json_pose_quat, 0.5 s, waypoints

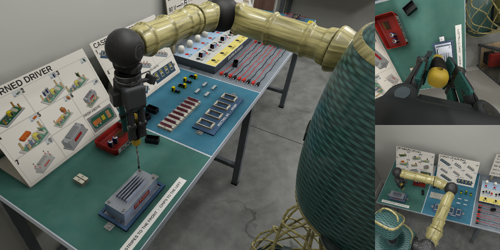R 614 175 218, 0 0 -100, -87 48 0, 31. Base. Camera 197 647 726, 37 -69 -62, -87 -49 3
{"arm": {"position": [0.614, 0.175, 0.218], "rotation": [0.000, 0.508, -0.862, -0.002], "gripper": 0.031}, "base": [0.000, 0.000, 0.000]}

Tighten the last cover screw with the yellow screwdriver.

{"arm": {"position": [0.614, 0.176, 0.220], "rotation": [0.001, 0.866, -0.500, 0.000], "gripper": 0.025}}
